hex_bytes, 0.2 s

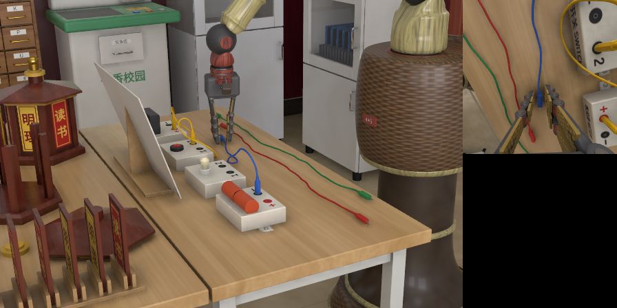R -42 605 1803, -2 100 8, -98 0 -20, 22. Camera 1407, -1 35 94, 100 3 0

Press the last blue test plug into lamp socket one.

7FE7FD80B800800800D55
